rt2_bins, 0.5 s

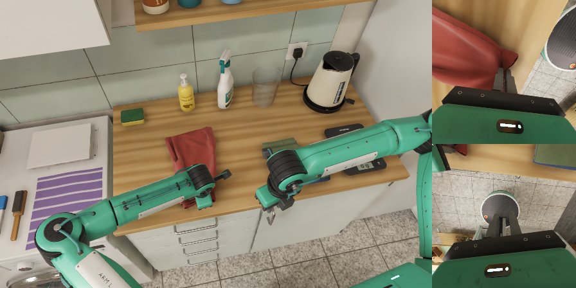R 407 -3 1083, 0 0 -100, 30 -95 0, 22. L 545 192 902, 16 1 -99, -98 -12 -16, 5. Base. Camera 113 196 1871, 56 -8 -83, -17 -99 -2

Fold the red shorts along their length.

0 128 128 128 128 128 128 204 120 127 145 129 112 128 255 128 128 128
